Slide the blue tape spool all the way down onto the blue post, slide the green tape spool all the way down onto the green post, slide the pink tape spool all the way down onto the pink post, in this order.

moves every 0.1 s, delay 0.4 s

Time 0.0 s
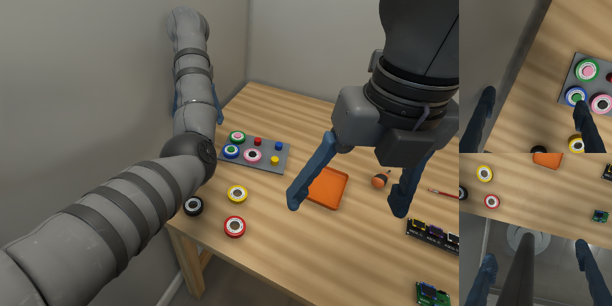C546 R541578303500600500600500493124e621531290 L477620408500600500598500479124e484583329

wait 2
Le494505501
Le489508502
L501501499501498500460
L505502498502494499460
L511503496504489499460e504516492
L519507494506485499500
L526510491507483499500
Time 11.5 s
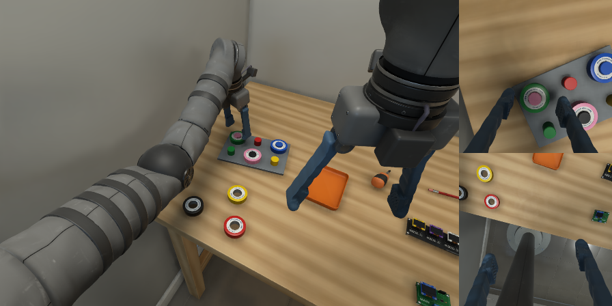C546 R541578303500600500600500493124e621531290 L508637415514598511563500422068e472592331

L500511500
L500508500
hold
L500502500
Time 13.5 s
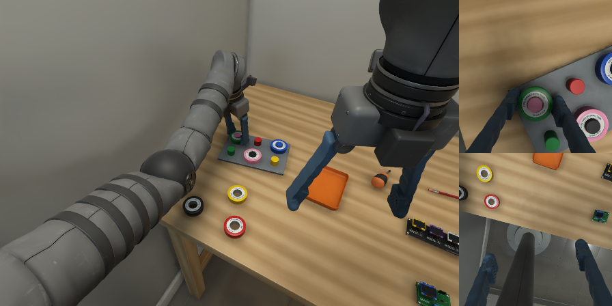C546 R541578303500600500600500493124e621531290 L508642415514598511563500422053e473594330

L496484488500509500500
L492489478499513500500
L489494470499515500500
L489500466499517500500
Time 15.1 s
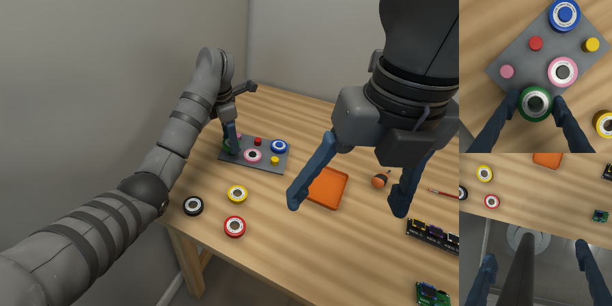C546 R541578303500600500600500493124e621531290 L503636398516599505531500405053e458607326

L500502500503500492500
L500502500503500492500
L500503500502500494500
L500503500
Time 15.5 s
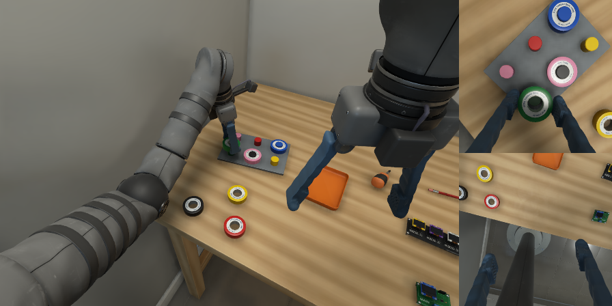C546 R541578303500600500600500493124e621531290 L503636398519598506531500405053e458608325

L500504500
L500504500
L500506500
L500507500
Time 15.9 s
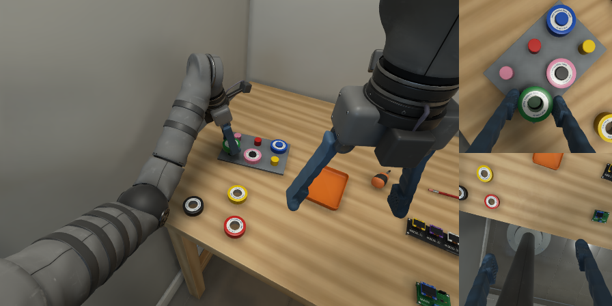C546 R541578303500600500600500493124e621531290 L503637398527596509531500405053e458613322

L500509500
L500510500
L500510500
L500509500
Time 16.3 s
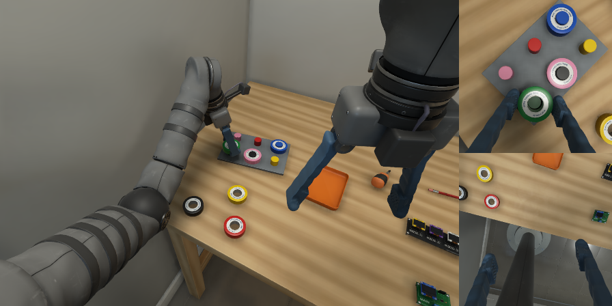C546 R541578303500600500600500493124e621531290 L503639398527596509530500405053e459613322

L500506500
L500504500
hold
hold
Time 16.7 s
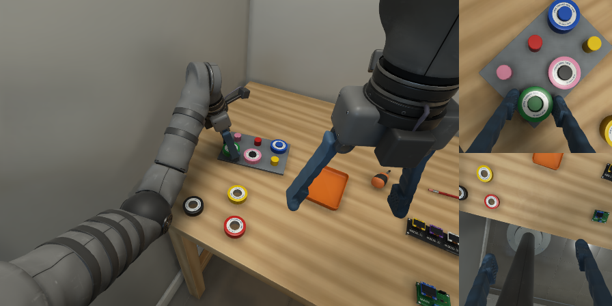C546 R541578303500600500600500493124e621531290 L503643398527596509531500405053e460615320

hold
L500500500500500500515
hold
hold
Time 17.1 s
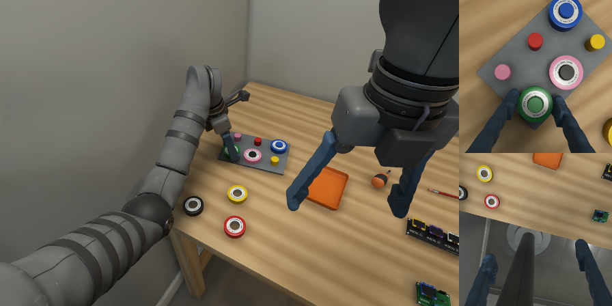C546 R541578303500600500600500493124e621531290 L503644398527596509531500405053e461615320

hold
hold
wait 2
L500496500
L500490500
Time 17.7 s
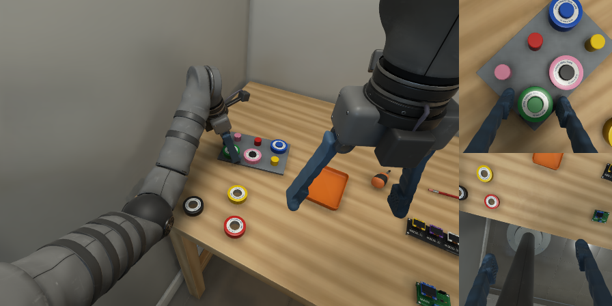C546 R541578303500600500600500493124e621531290 L503644398527596509531500405068e461615320

L500483500
L501478500
L509477497499500502500
L520479494498500504500
L534487489498500505500
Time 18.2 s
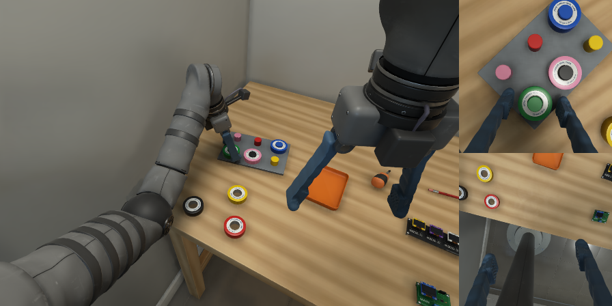C546 R541578303500600500600500493124e621531290 L503641398527596509531500405068e460614321

L542495486498500506500e525486503
L537504487498500506500
L525508491498500506500
L512507496
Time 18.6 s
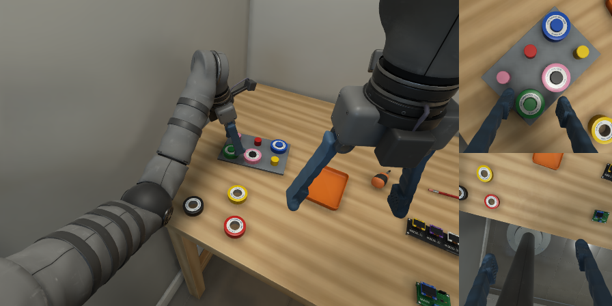C546 R541578303500600500600500493124e621531290 L509634396524597508531500405068e462609324

L505504498
hold
hold
hold
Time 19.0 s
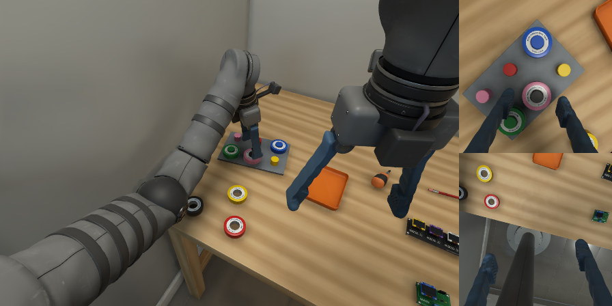C546 R541578303500600500600500493124e621531290 L519635392517598505531500405068e469606324

L500505500
L500509500
L500514500
L500515500
L500514500
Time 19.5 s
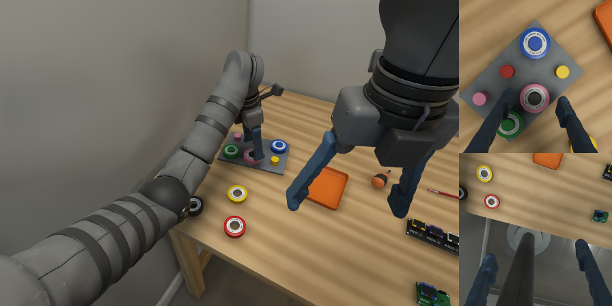C546 R541578303500600500600500493124e621531290 L520636392517598505531500405068e470607324

L500512500
L500509500
L500506500
hold
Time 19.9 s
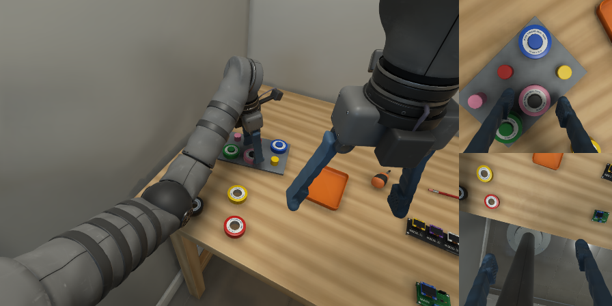C546 R541578303500600500600500493124e621531290 L520640392517598505531500405068e471609322

hold
hold
L500500500500500500476
hold
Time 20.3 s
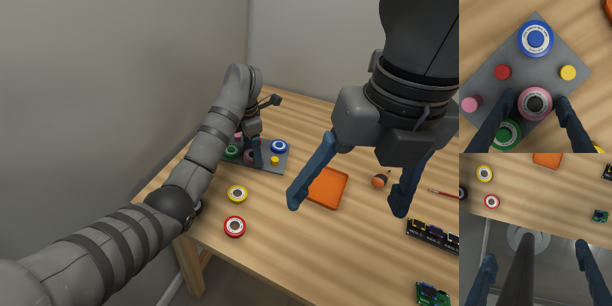C546 R541578303500600500600500493124e621531290 L520643392517598505531500405068e472610320

hold
hold
hold
hold
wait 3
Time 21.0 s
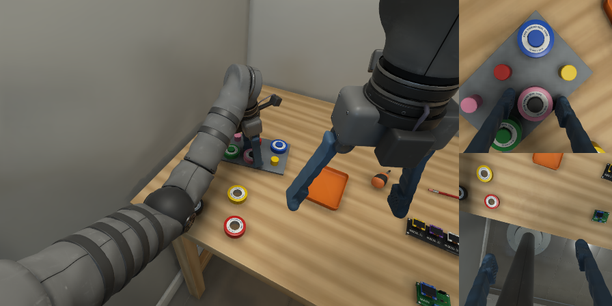C546 R541578303500600500600500493124e621531290 L520644392517598505531500405054e472610320

hold
L500498500
L500496500
L500492500
L500488500
L500484500
L499481502500499500500
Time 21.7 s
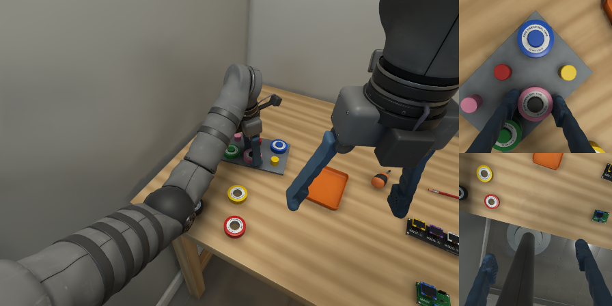C546 R541578303500600500600500493124e621531290 L520643392517598505531500405053e472610321

L496481508500496500500e495487511
L492482517500492500500
L485486530500487500500
L480491540500484500500
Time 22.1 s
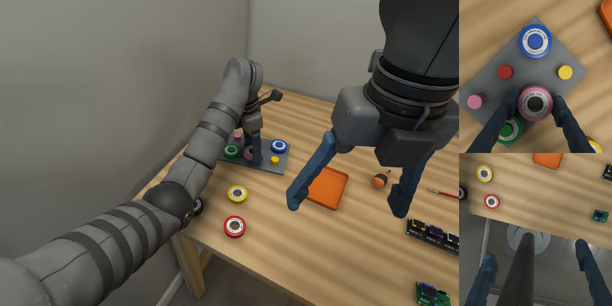C546 R541578303500600500600500493124e621531290 L520638392517598505531500405053e471608322

L478499545500483500500
L478506543501483500500
L484510532501484500500
L490511521502486501500
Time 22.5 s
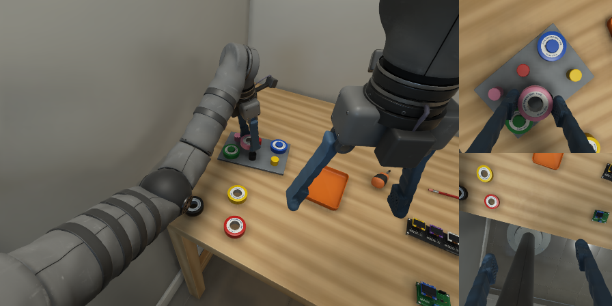C546 R541578303500600500600500493124e621531290 L515633401516598507543499410053e472600327

L495508511502491501500
hold
hold
hold
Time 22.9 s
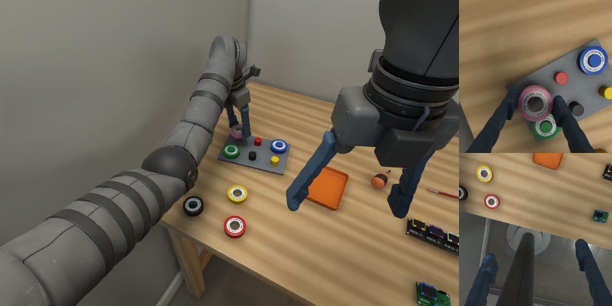C546 R541578303500600500600500493124e621531290 L509635414515598509560499420053e474591330

hold
L501502500
L500505500
L500506499
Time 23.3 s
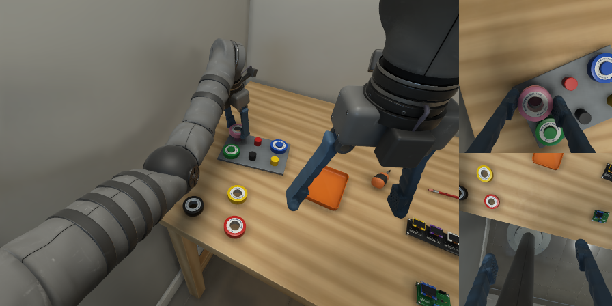C546 R541578303500600500600500493124e621531290 L508636415514598511563500422053e475591330

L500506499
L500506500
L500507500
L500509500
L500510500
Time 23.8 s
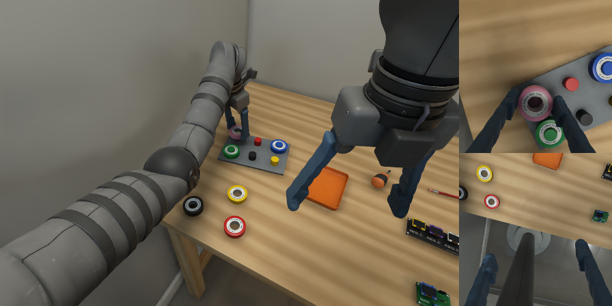C546 R541578303500600500600500493124e621531290 L508638415514598511563500422053e475592330

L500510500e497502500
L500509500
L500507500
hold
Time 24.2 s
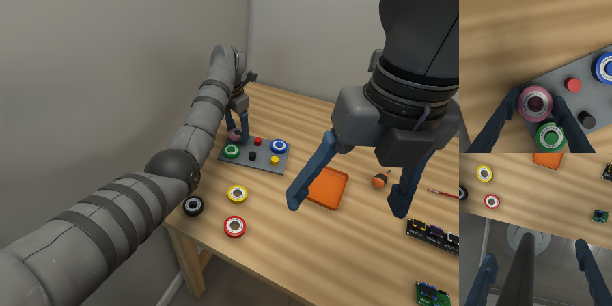C546 R541578303500600500600500493124e621531290 L508641415514598511563500422053e475593329

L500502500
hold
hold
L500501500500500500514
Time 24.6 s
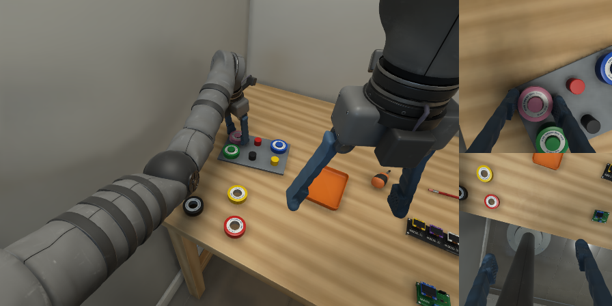C546 R541578303500600500600500493124e621531290 L508643415514598511563500422053e474594329

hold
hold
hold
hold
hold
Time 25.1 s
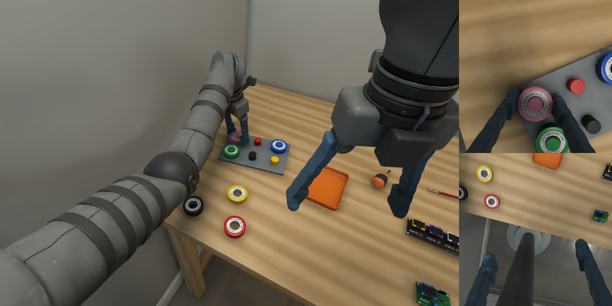C546 R541578303500600500600500493124e621531290 L508643415514598511563500422053e474594329

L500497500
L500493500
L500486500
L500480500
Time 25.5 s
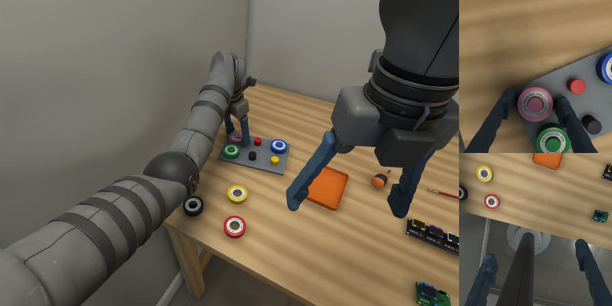C546 R541578303500600500600500493124e621531290 L508644415514598511563500422068e474594329

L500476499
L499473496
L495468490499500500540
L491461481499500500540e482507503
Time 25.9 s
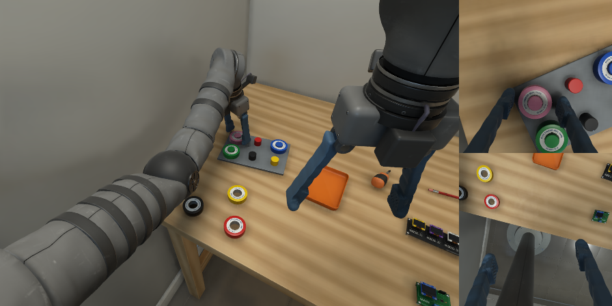C546 R541578303500600500600500493124e621531290 L508640415514598511563500422068e474593329

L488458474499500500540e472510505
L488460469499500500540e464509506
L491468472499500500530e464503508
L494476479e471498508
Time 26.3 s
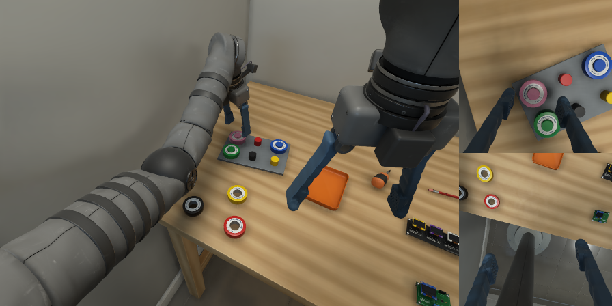C546 R541578303500600500600500493124e621531290 L507628412514598511563500422071e472593330

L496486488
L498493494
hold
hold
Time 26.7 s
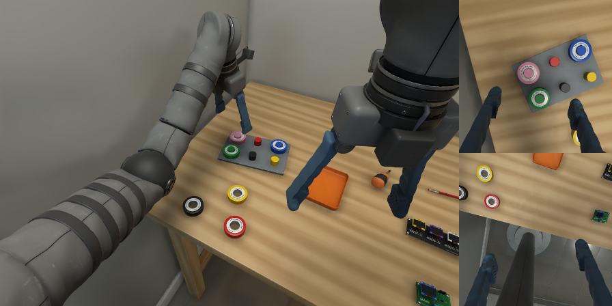C546 R541578303500600500600500493124e621531290 L504616402513598512563501423123e460596332

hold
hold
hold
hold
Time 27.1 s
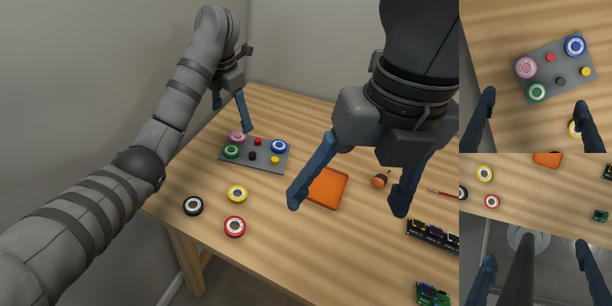C546 R541578303500600500600500493124e621531290 L503614401514598511563500422124e458595333

hold
hold
hold
hold
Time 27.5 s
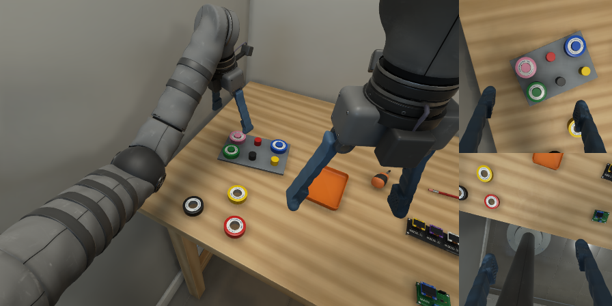C546 R541578303500600500600500493124e621531290 L503614401514598511563500422124e458595333

hold
hold
hold
hold
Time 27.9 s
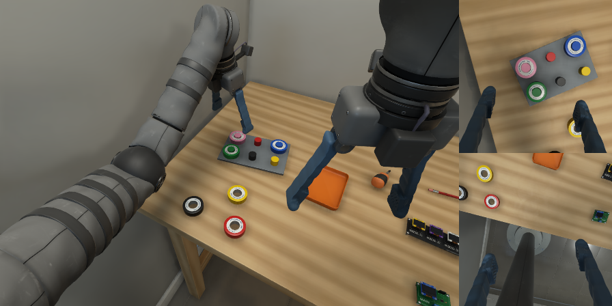C546 R541578303500600500600500493124e621531290 L503614401514598511563500422124e458595333

done
